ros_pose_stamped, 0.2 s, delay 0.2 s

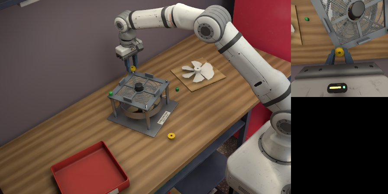R 707 164 162, 0 0 -100, 1 100 0, 28. Camera -188 773 941, 60 -44 -66, -66 -75 -9
pose: {position: {x: 0.7072, y: 0.1640, z: 0.1620}, orientation: {x: 0.004, y: 1.000, z: 0.001, w: 0.001}}
gripper: {position: 0.0284}

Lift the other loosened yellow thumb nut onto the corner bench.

pose: {position: {x: 0.7150, y: 0.1411, z: 0.1905}, orientation: {x: 0.203, y: 0.979, z: 0.002, w: -0.003}}
gripper: {position: 0.0185}
